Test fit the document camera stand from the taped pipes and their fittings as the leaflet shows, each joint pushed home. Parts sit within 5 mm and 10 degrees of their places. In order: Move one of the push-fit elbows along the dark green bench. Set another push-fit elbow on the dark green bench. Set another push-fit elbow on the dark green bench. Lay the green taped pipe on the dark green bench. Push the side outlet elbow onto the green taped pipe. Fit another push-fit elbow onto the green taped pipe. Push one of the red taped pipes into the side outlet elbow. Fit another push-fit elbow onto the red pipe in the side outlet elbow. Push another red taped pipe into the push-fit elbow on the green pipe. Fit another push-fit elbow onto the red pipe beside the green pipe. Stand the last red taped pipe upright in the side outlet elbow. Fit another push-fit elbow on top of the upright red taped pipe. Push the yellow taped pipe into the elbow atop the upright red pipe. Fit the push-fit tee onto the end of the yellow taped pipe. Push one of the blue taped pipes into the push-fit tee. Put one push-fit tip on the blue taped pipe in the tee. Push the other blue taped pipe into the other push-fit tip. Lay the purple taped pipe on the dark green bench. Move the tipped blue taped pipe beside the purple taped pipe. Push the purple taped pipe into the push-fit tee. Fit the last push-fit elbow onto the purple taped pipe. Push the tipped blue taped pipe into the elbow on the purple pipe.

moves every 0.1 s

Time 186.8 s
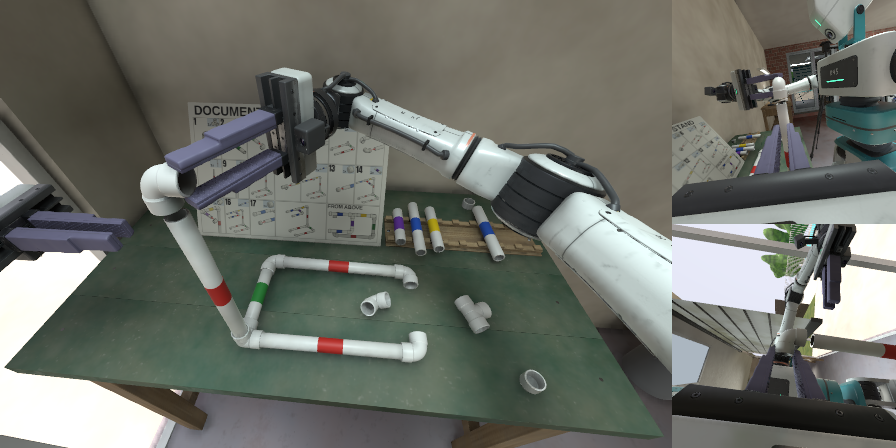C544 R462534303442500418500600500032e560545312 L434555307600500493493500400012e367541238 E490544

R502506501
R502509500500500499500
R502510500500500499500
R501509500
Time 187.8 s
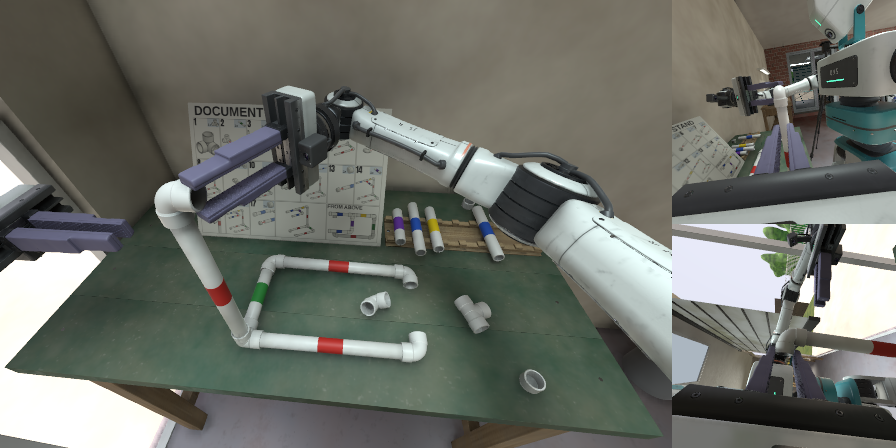C544 R463539304442499418500600499032e560547312 L434555307600500493493500400012e367541239 E490544

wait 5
R499506500500500498514
R500504500
R500503500
R500502500
R500499500
hold
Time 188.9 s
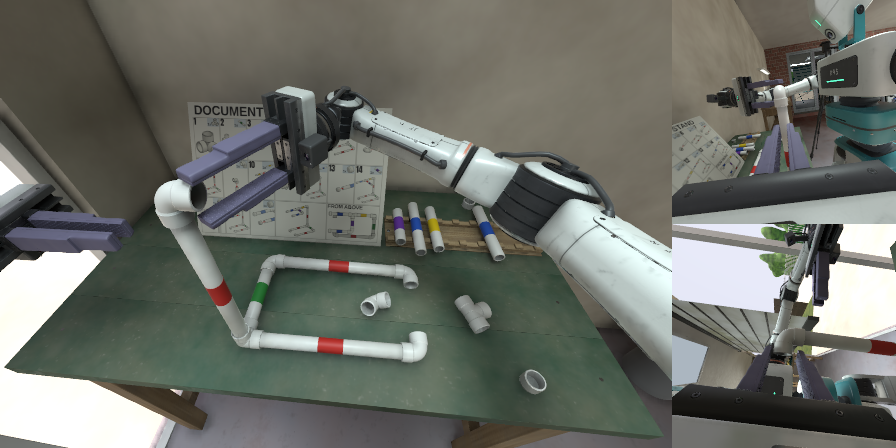C544 R463539304442500418501600499046e561547312 L434555307600500493493500400012e367541238 E490544

R500499500
hold
R501500501
R503500505
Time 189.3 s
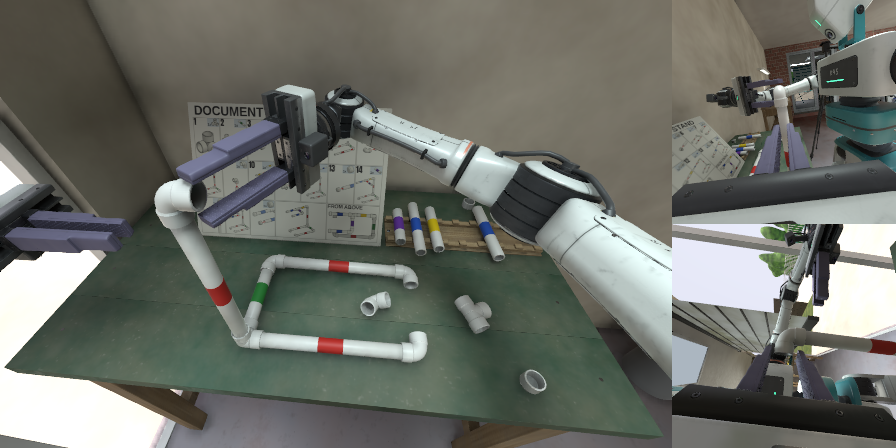C544 R464539304443500418502600499046e561547312 L434555307600500493493500400012e367541238 E490544

R507500510
R512500517501500500500
R518502524501501499500
R521507525503503497500
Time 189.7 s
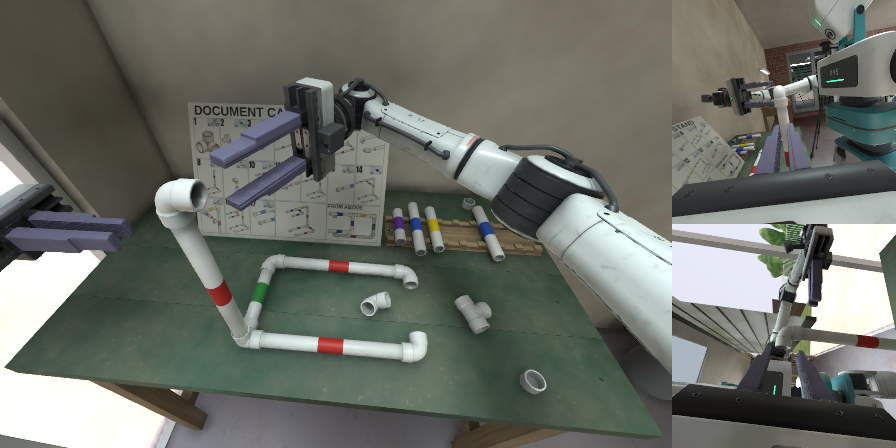C544 R470540313441502419503600501046e560545312 L434555307600500493493500400012e367541238 E490544

R522512523506506495490
R523518519508508492500 L500500500
R524523516509510490500
R525524515510511490500
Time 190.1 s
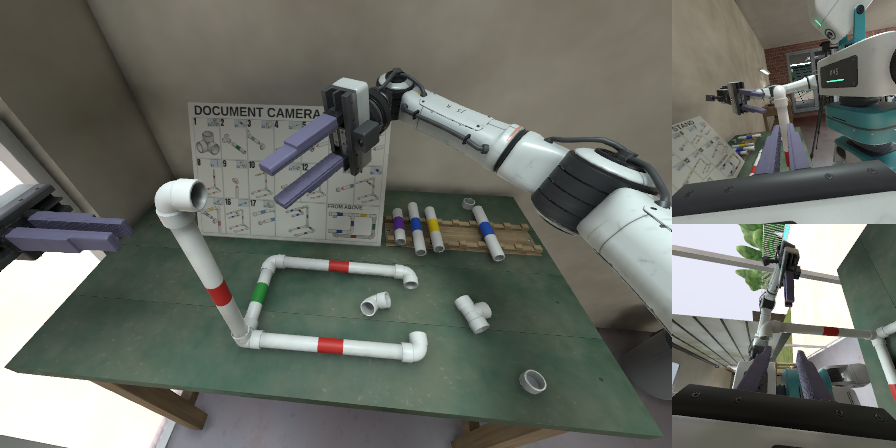C544 R480548321432520429516598512037e572543312 L434555307600500493493500400012e367541238 E490544

R525524515511511489500
R525524516511511489500e535489491
R525524516511511490500e534489489
R525525516511511490500e531490489
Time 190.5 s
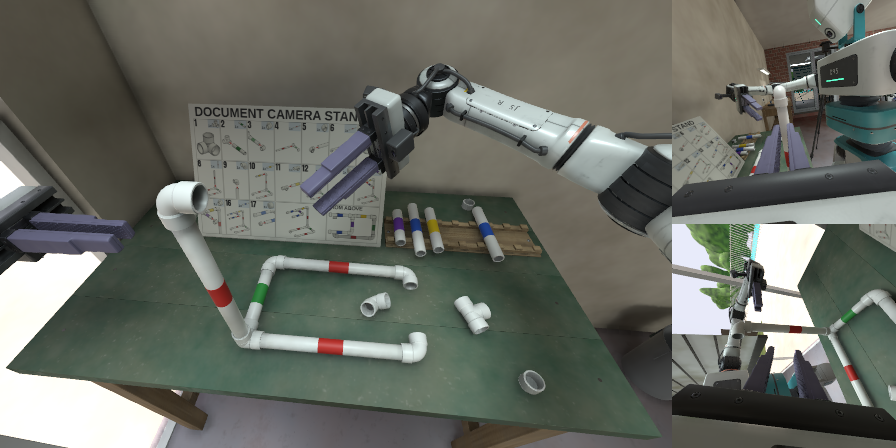C544 R492560328426542447535591523036e588539308 L434556307600500493493500400012e367541239 E490544

R526524517511511489500
R526523517510511489500
R526523517510511489500
R527524517511512489500
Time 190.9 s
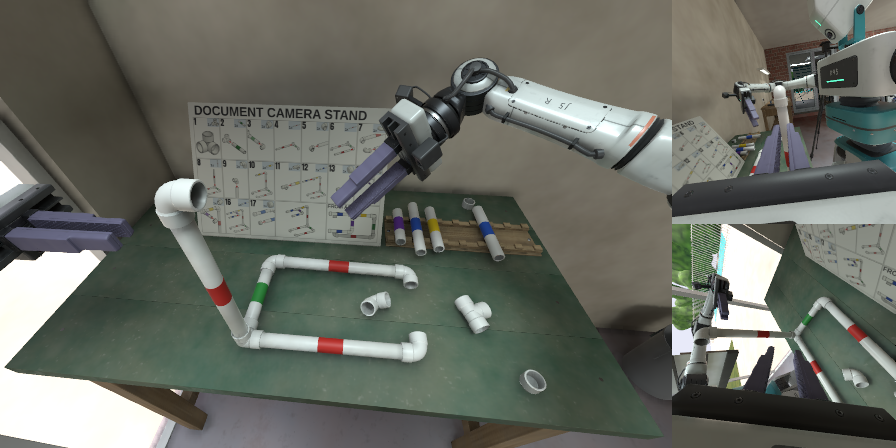C544 R503569335428561468554579529036e600535302 L434555307600500493493500400012e367541238 E490544

R527523517511512490500
R528523517510511490500
R528522517510511489500
R528522517511511489500
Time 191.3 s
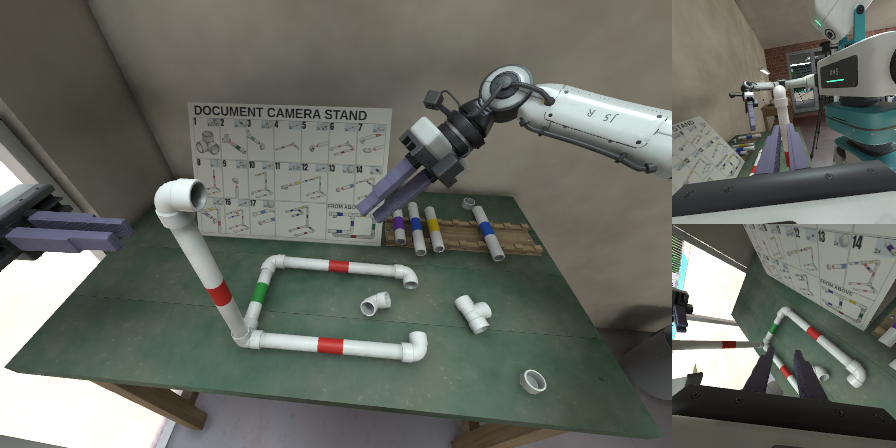C544 R516579343435575492571564530036e610533294 L434555307600500493493500400012e367541238 E490544

R528522517511511489500
R528522517511511489500
R529521517511511489500
R529521517510511490500
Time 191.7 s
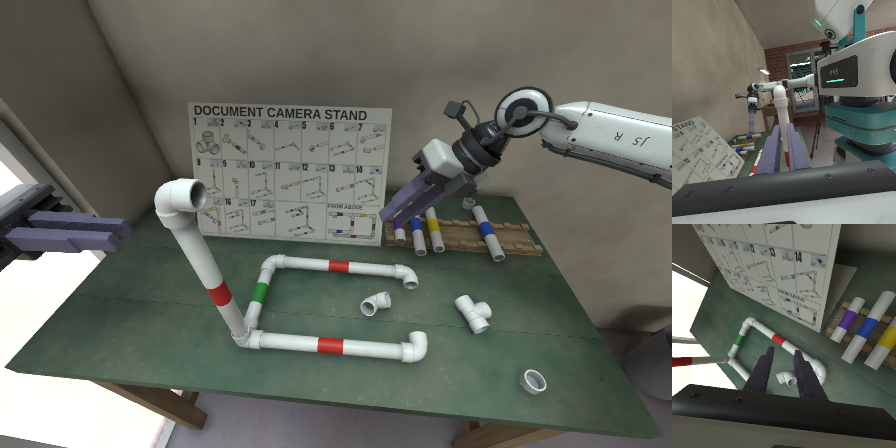C544 R529589351449585515585547526036e616532288 L434555307600500493493500400012e367541238 E490544

R530522517510512490500
R530522517510512489500e508498491
R530520517511511489500e506499493
R530519517511511489500e504501495
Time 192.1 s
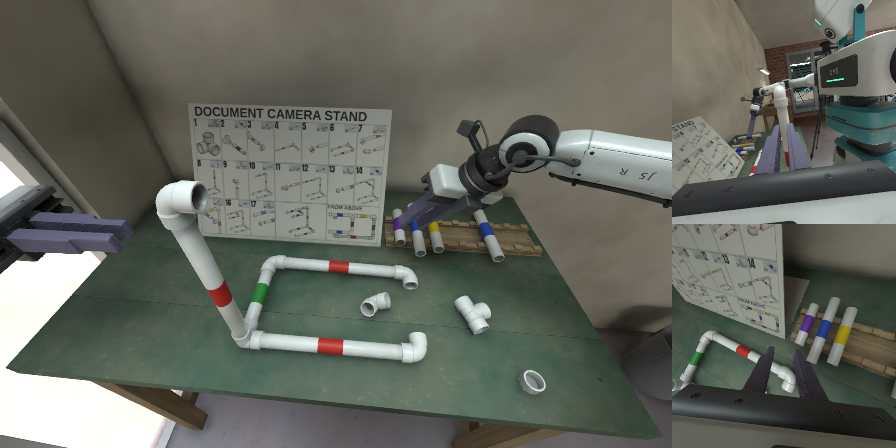C544 R542599358467587536594529516036e620532284 L434556307600500493493500400012e367541239 E490544

R530520516511512489500e503504497
R530519517511512489500e501503499
R531519516511511489500e500505501
R531518516511511489500
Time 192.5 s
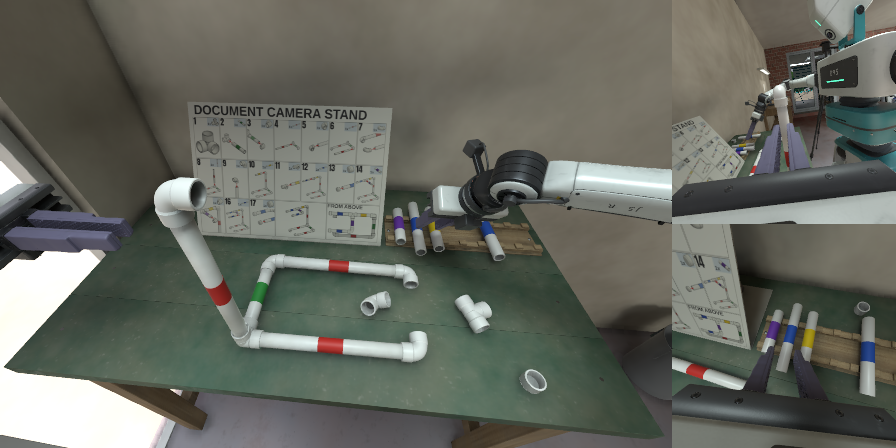C544 R556607365489583554599511502036e621533283 L434555307600500493493500400012e367541238 E490544

R530517515510511490500
R524513513508509492500
R517510509506507494500
R509505504504504496500
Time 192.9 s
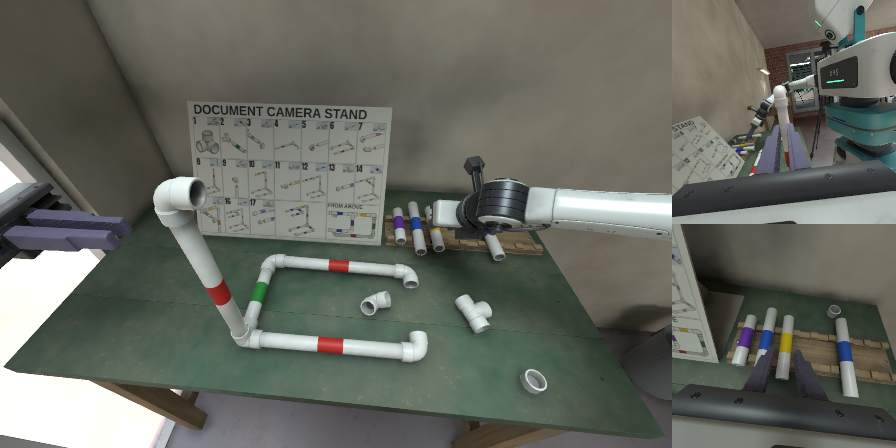C544 R565612370506577564600501490036e619537285 L434554307600500493493500400012e367541238 E490544

R503501501
R500500500
hold
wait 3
R501509508500499500500
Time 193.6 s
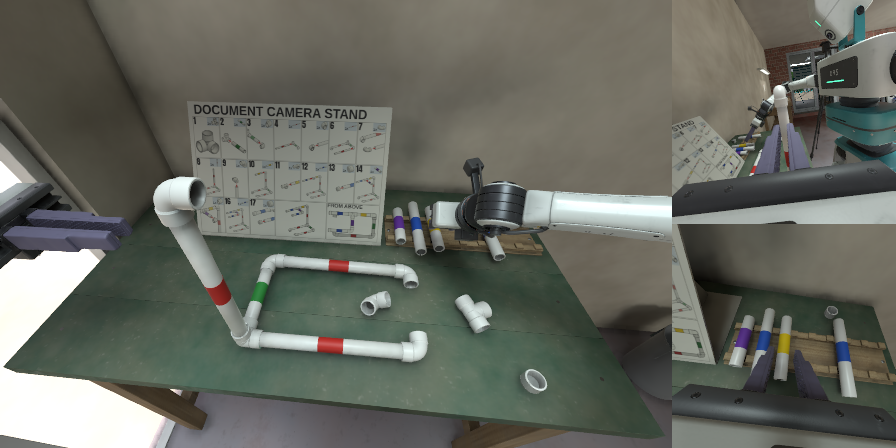C544 R565612370507576564599500490036e619537285 L434555307600500493493500400012e367541238 E490544

R501519516
R501525520
R502524520
R502517514
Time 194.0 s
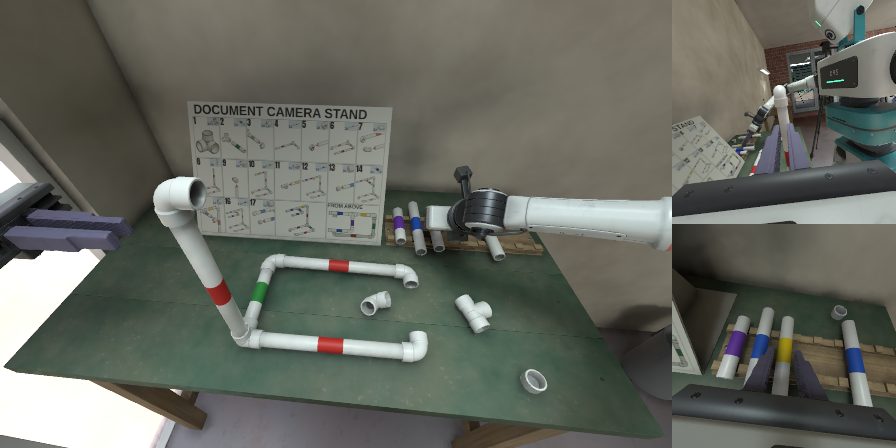C544 R566622378506577564600500491036e615541290 L434555307600500493493500400012e367541238 E490544

R501510508
hold
hold
R500500500500500500464
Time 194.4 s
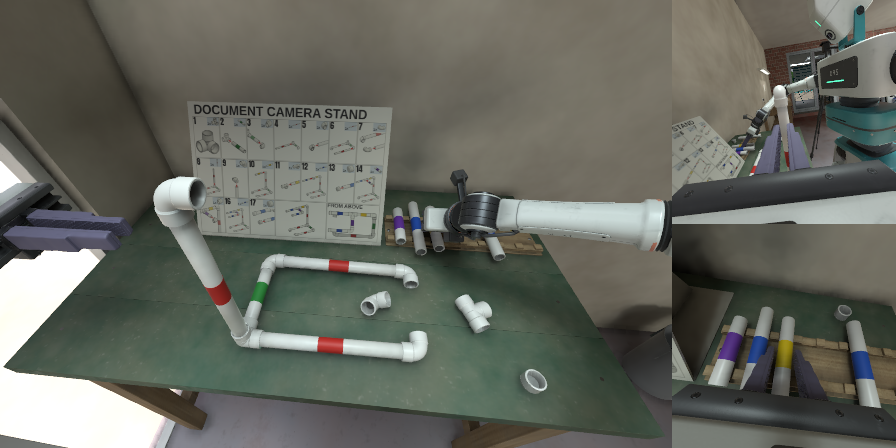C544 R566625380506577564600500491036e613542291 L434554307600500493493500400012e367541238 E490544

hold
hold
hold
hold
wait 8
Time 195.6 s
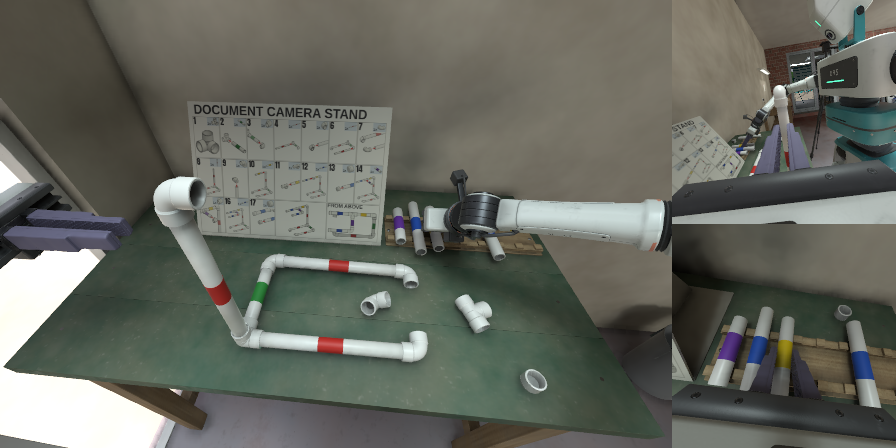C544 R566625380506577564600500491026e613543291 L434555307600500493493500400012e367541238 E490544

hold
R500499500
R500494500
R499487500e502491499
R498478499499499501500
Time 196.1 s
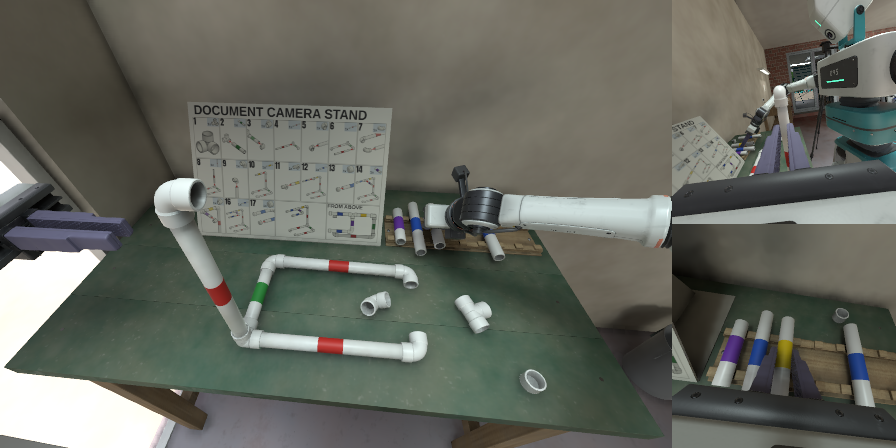C544 R566621380506577564600500491026e614541291 L434555307600500493493500400012e367541238 E490544

R496470497498499502500
R487467491497497505500
R478467484495495508500
R470468478493493511500
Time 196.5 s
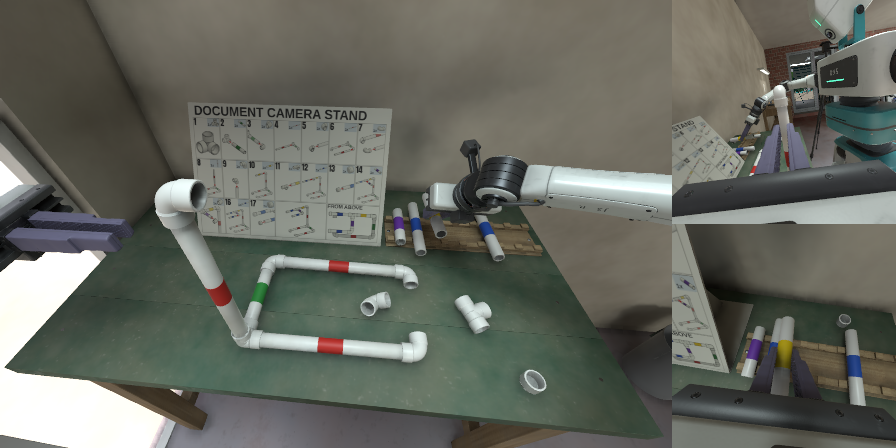C544 R559607375495580559600509497026e617536287 L434555307600500493493500400012e367541238 E490544

R464468474491491514500
R463468473491491514500e507488492 Le500500501
R463468472491491514500e504488494
R462468472491491514500
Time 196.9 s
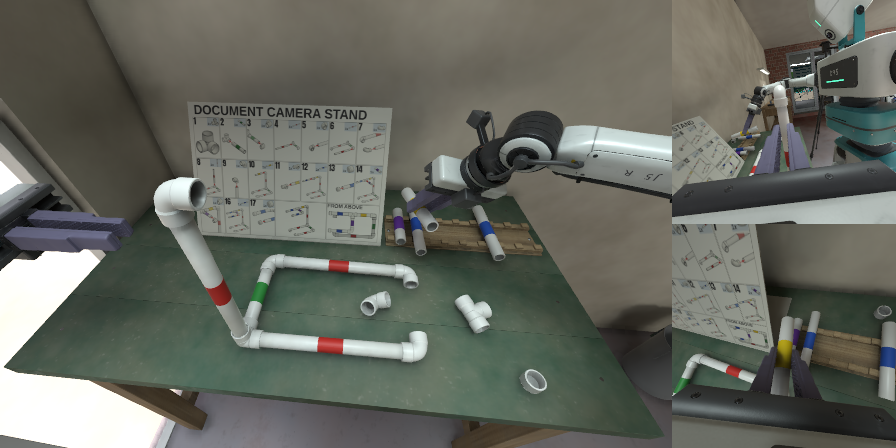C544 R543592363470584546595530507026e620530284 L434555307600500493493500400012e367541239 E490544

R462467472491491515500
R463466472490491515500
R464465472490491514500
R463464472491491514500
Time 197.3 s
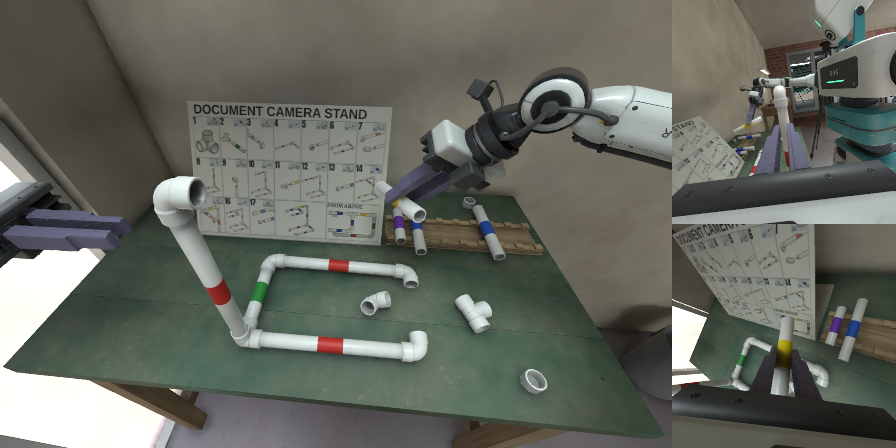C544 R526576350447580529585551514026e620528283 L434554307600500493493500400012e367541238 E490544

R463464472491491515500
R464463471491491515500 L503500500
R465462472491491514500 L507500500
R465462472491491514500e492496509 L512500499
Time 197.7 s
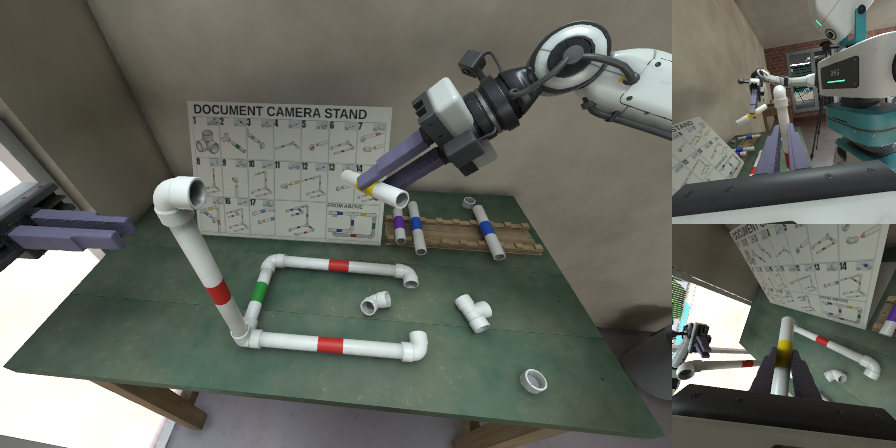C544 R510560338428569510569570516026e618527286 L436554307600500493493500400012e367541238 E490544

R464463472491491514500e491497510 L516500499500501500500
R465465471491491515500e491502510 L519500499
R466468471491492515500e489504511 L521500499
R466470472491492514500e488504512 L521499499
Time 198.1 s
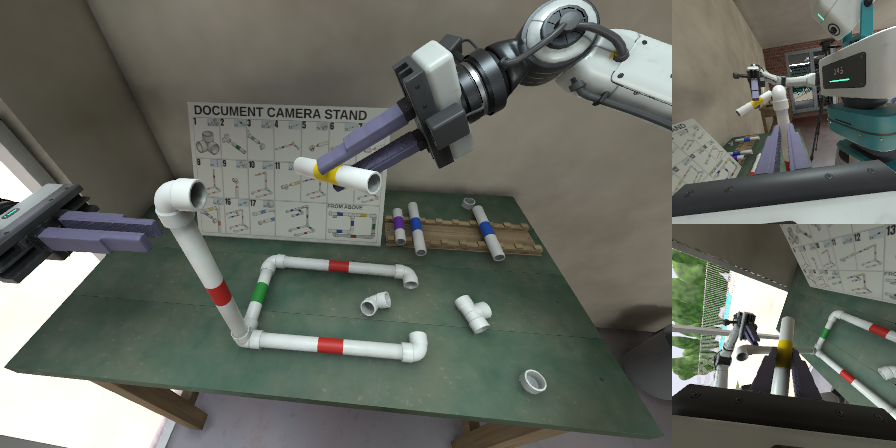C544 R494545325415551491550586513026e614528290 L445555307600500492492500400012e367541239 E490544

R466471472491491514500 L520499499500501500500
R467473472491491515500 L516500499
R467475472491491515500 L511500500
R467475472491491514500 L506499500
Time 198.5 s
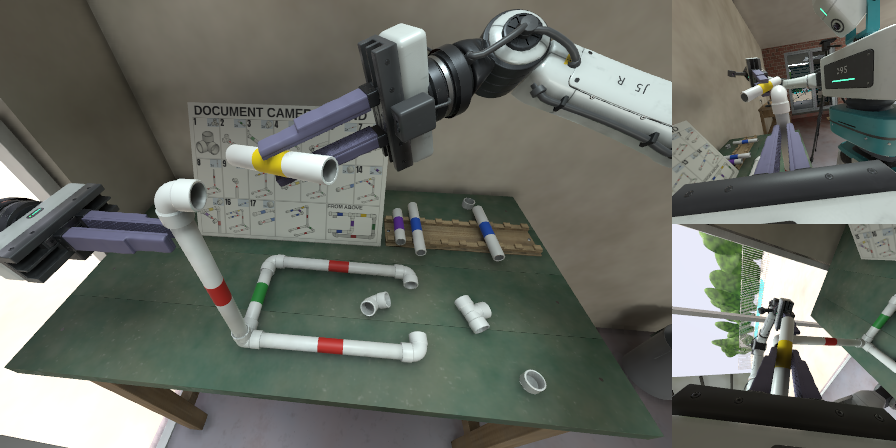C544 R479533312408529473529596506026e607532297 L451555307600500491491500400012e367542241 E490544

R468476473491492514500
R471479474492492514500
R475484477492493512500
R483497486495496508500
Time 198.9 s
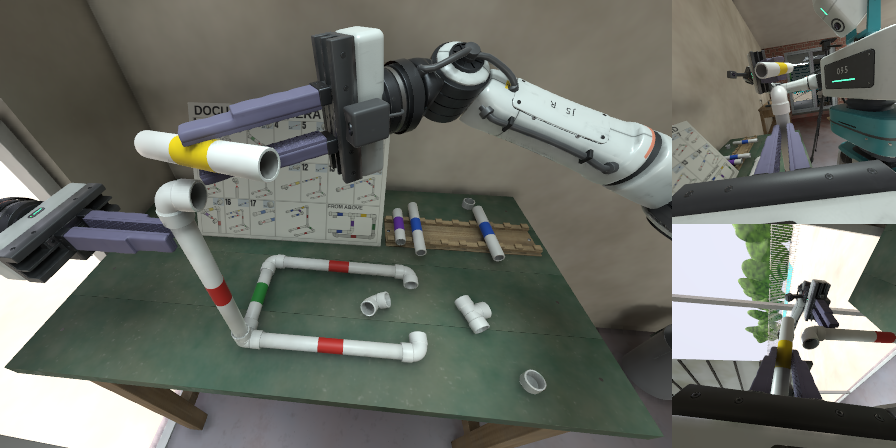C544 R467525302409508460510599496026e598540303 L451555307600500491491500400012e368542241 E490544

R492508493498498504500
R498508497
R500503500
hold
hold
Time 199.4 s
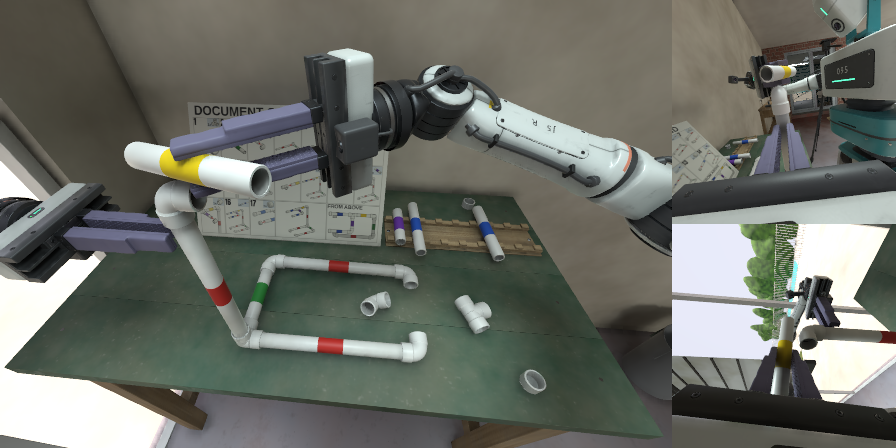C544 R466528301409506459508600496026e596544303 L451555307600500491491500400012e368542241 E490544

hold
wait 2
R501502500
R501505500
R501507500
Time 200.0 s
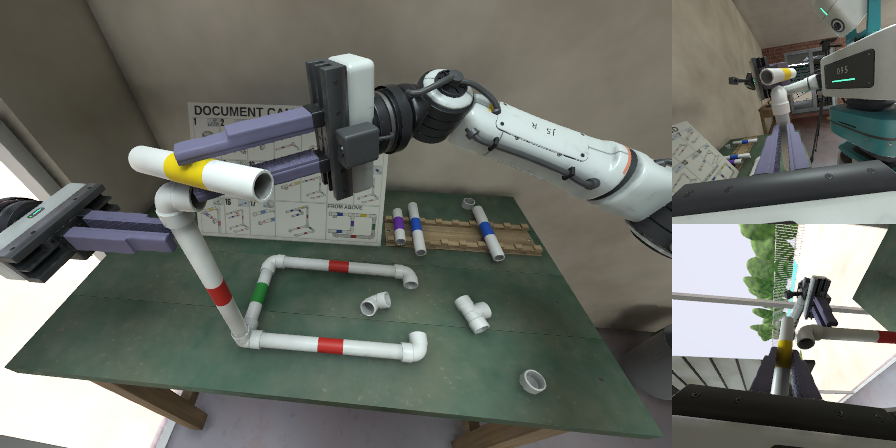C544 R466529301409506459508600496026e596544303 L451555307600500491491500400012e367542241 E490544

R501508500
R501509500
R500509500
R500510500
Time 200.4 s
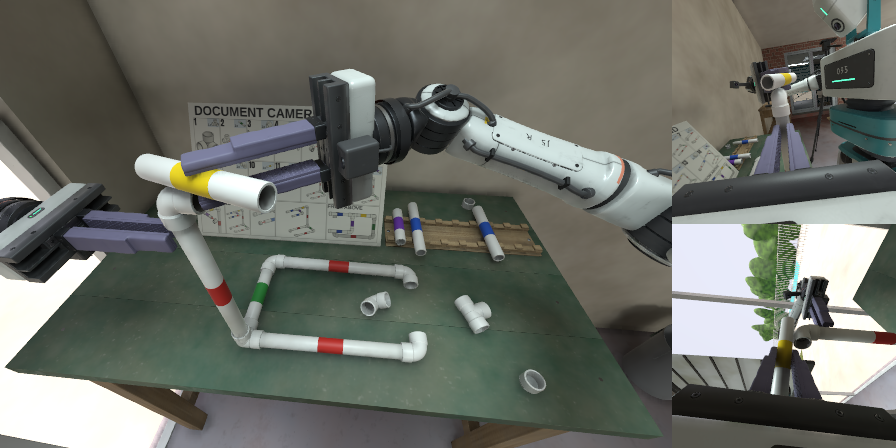C544 R466532301409504459506600496026e596547303 L451555307600500491491500400012e367542241 E490544

R500512500
R500513500
R500514500
R500517500
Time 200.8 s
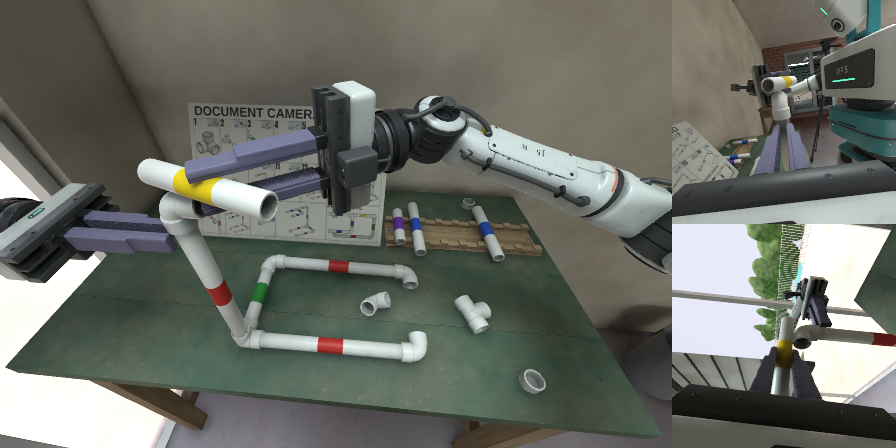C544 R466533301409502460504600497026e596549302 L451555307600500491491500400012e367542241 E490544

R500517500
R500518501 L499501501
R500518501
hold
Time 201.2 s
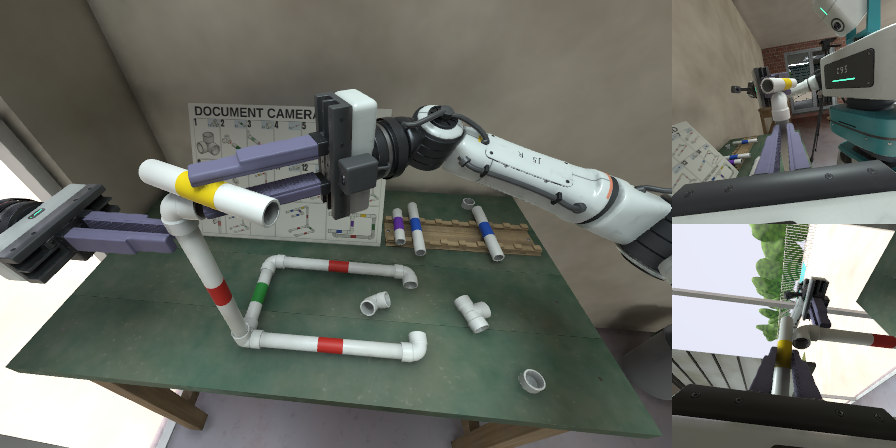C544 R467534301408500460501600497026e596551302 L451555307600500491491500400012e367542241 E490544

hold
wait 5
R499514501 L497500501
R499511501 L495501501
R500505500
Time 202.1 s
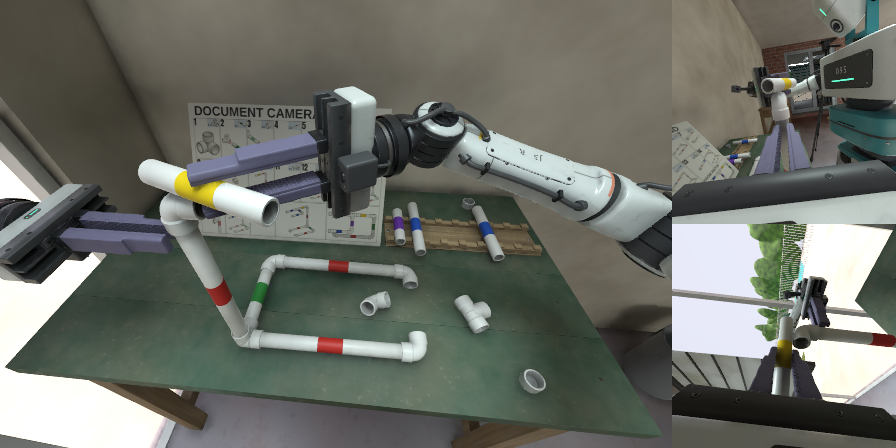C544 R467534301409502460503600497027e596550302 L450555306600500491491500400012e367542240 E490544

R500499500
R501496500
R504493497500499498500
R515492488504496500500
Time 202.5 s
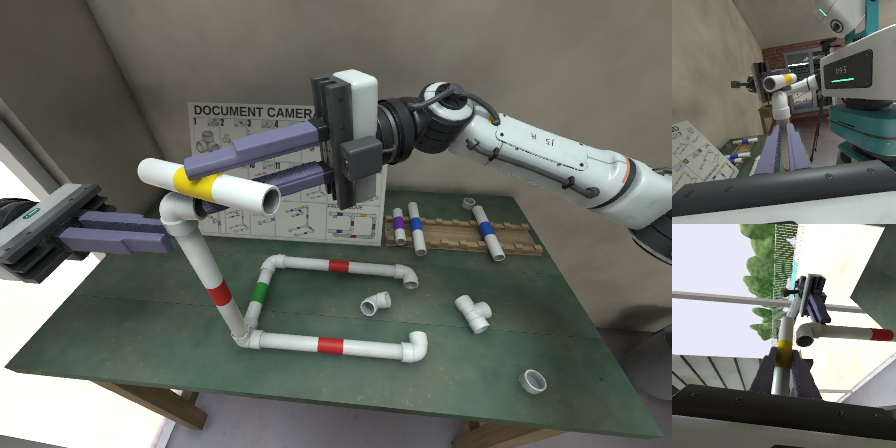C544 R467532300409506459508600496026e597546302 L450555306600500491491500400012e367542240 E490544

R528495480508492500500
R537500481511489500500
R539506486512487499500e515494491 L500500500
R532513498512487499500
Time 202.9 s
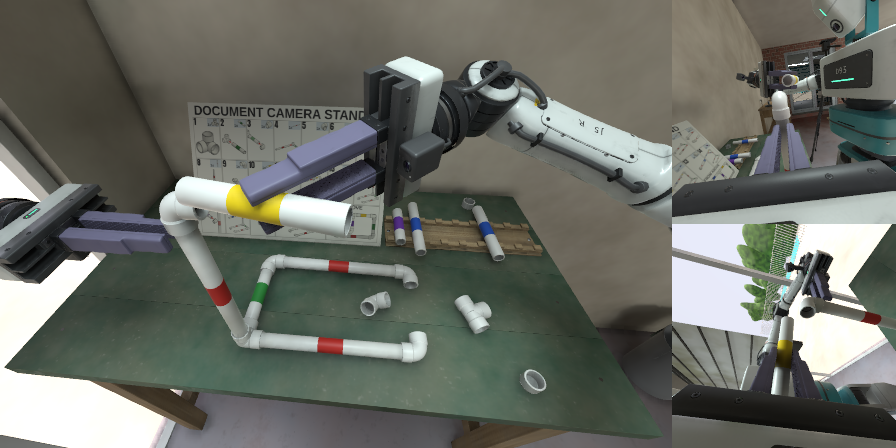C544 R484533292417516446509598515026e604544298 L450555306600500491491500400012e367542240 E490544

R521518510511487500500
R510522519511487500500
R501522523510489499500
R492514516506494499500
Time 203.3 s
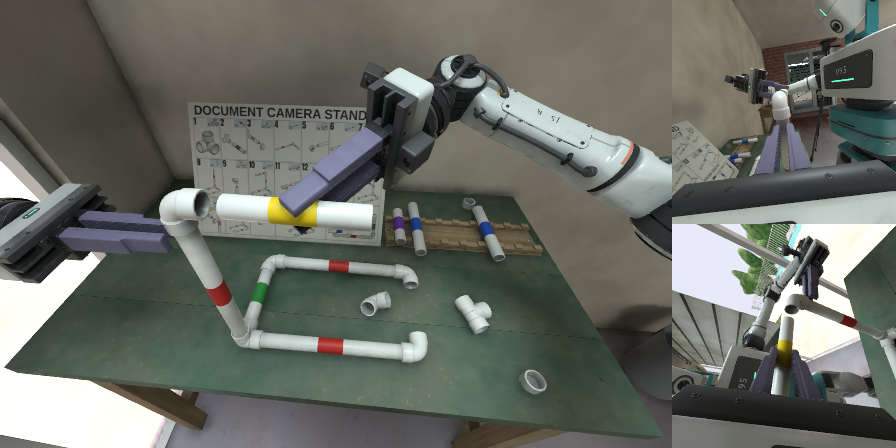C544 R487541300428525436505595531026e597545302 L450555306600500491491500400012e367542240 E490544

R487506507503498500500
R491502502
hold
hold
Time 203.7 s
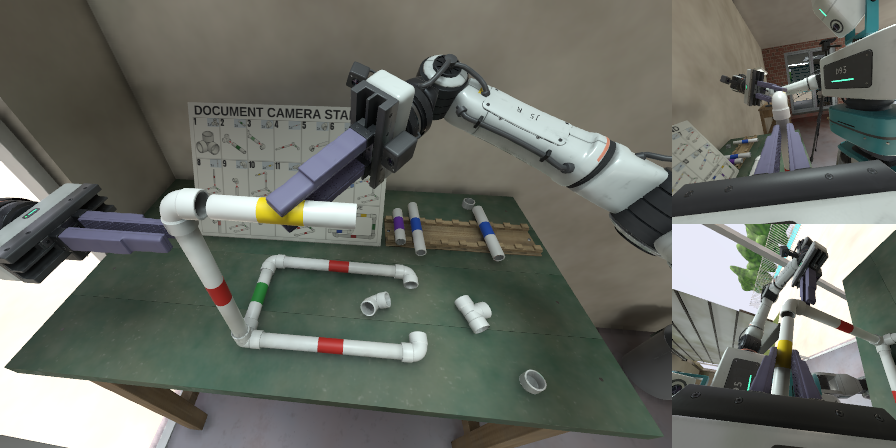C544 R484542301428526435505594533026e593545305 L450555306600500491491500400012e367542240 E490544

R500500500
hold
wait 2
R497500501 L503500500
R494499502500499500500 L506500500
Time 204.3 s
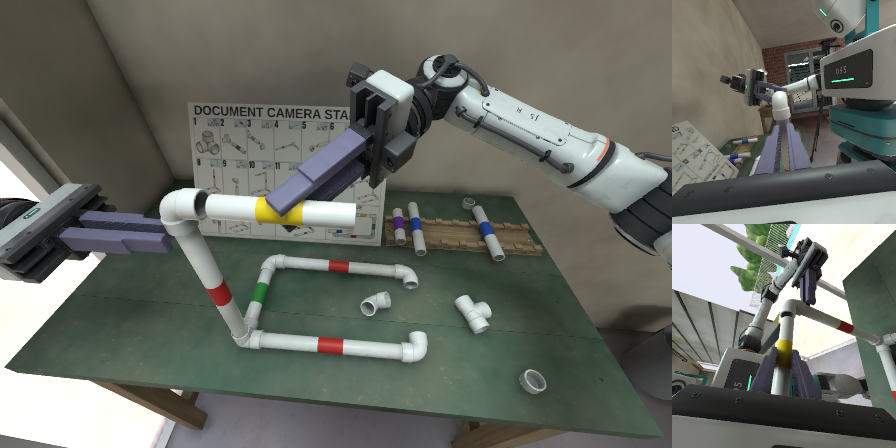C544 R484542302428526436505594533026e593545305 L450555306600500491491500400012e367542240 E490544

R492499502 L505500500499500499500
R491500501500499500500 L503500500
R491500501 L501500500500500500500
R490500501
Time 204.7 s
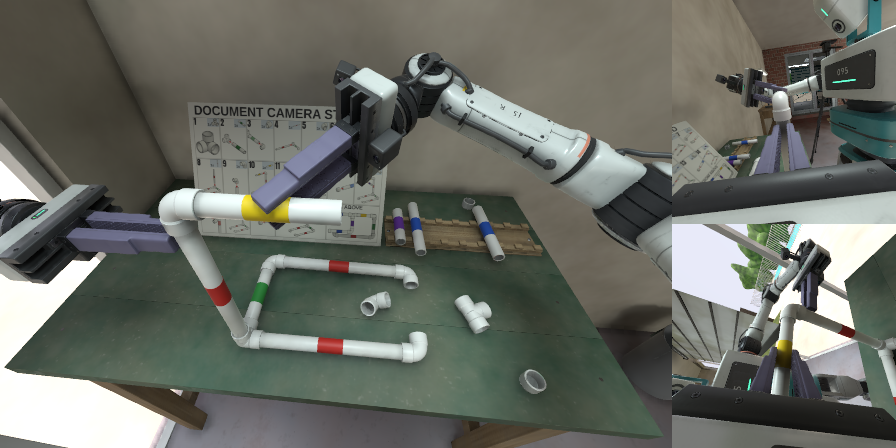C544 R481542302429526434504594533026e588544307 L452555306600499491491500400012e368542241 E490544

R491500501
R492500501 L501500500
R493501501 L503500500
R494501501 L504500500
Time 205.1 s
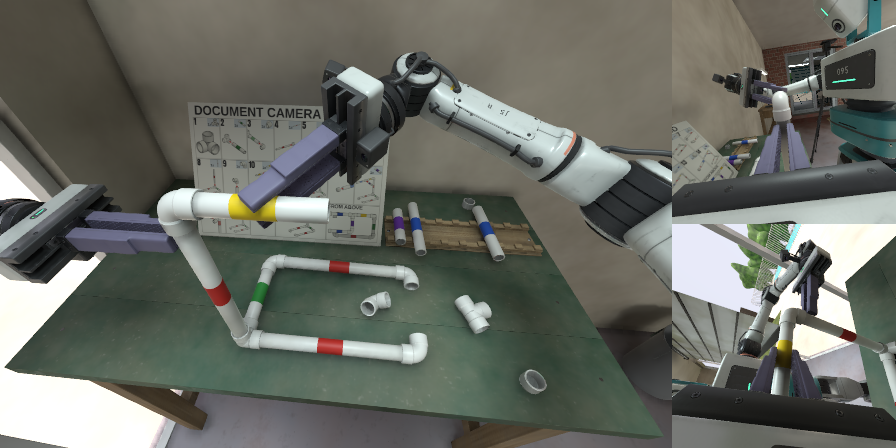C544 R477542303430526434504595532026e586544308 L452555306600500491491500400012e368542241 E490544

R494501501 L506500500
R494501501 L508500499
R493501500 L509500499
R493501500 L510500499
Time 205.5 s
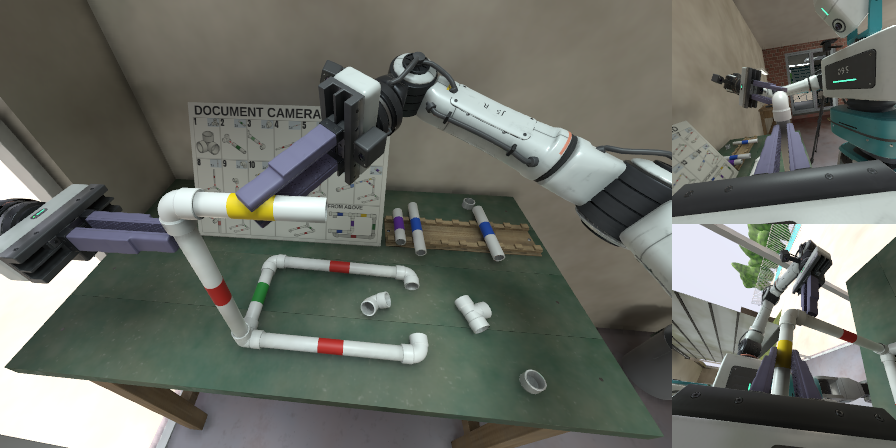C544 R476542303430525433504595532026e585544308 L452555307600500491491500400012e368542241 E490544

R493501500 L510500499
R492501500 L511500499
hold
hold
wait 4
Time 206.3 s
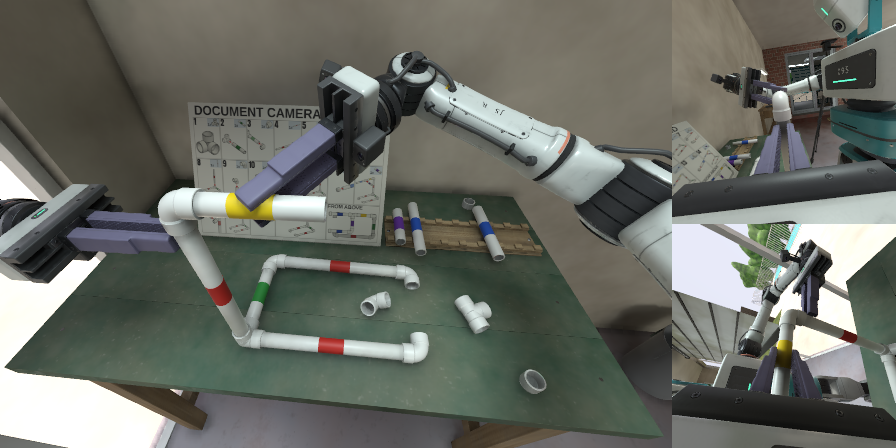C544 R476542303430525433504595532026e584544308 L452555307600500491491500400013e368542241 E490544

hold
R493501500 L509500499
R494501500501502500514 L507500499
R496501500 L503500499
R498501501 L499500500
R499501501 L496500500
R501500501 L495500500
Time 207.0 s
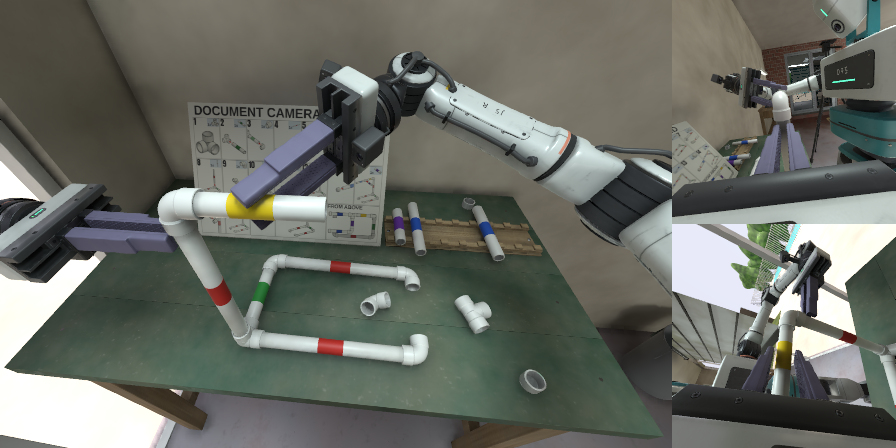C544 R476542303429526434504595532040e585544308 L451555306600500490490500400012e368542241 E490544

L496499500
L498496500
L498491501
R501500501 L498487500e499491500
